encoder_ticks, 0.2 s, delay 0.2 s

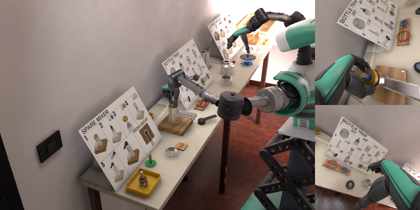R joints 128 44 -80 118 88 -97 74, 423 -84 324, 0 0 -100, 100 0 0, 96, tips 15 -12 123, 21 106 124, 4 106 125, -13 107 122, -28 104 102. L joints 125 71 -115 93 110 -55 -22, 556 332 146, 1 2 -100, -79 62 1, 41, tips 15 -19 124, 24 -76 125, 6 -74 125, -10 -43 56, -22 -42 51. Torso joints 234. Camera -382 1601 1071, 55 -66 -51, -78 -62 -3
3506,2548,1138,3392,3051,944,2887,96,15,-12,123,21,106,124,4,106,125,-13,107,122,-28,104,102,3465,2857,739,3104,3305,1422,1794,41,15,-19,124,24,-76,125,6,-74,125,-10,-43,56,-22,-42,51,234

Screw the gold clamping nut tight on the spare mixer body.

3507,2547,1138,3391,3052,944,2887,96,15,-12,123,21,106,124,4,106,125,-13,107,122,-28,104,102,3291,2681,905,2765,3553,1072,1116,27,14,-26,123,24,-71,125,6,-70,125,-10,-43,55,-22,-42,51,233
